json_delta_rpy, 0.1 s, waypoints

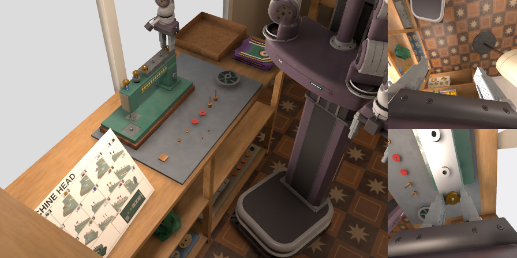R 333 -545 258, 0 -1 -100, 29 -96 1, 33. L 294 359 432, 0 0 -100, 0 100 0, 94. Base. Camera 1072 623 1230, -41 -55 -73, -80 60 -1

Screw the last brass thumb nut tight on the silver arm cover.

{"right": {"position": {"x": -0.3, "y": 0.0, "z": -0.6}, "rotation": {"roll": -0.1, "pitch": 0.4, "yaw": 51.2}}, "left": {"position": {"x": 0.3, "y": -0.2, "z": 0.0}}, "base": {"forward": -0.1, "left": 0.0, "turn_left": 0.0}}
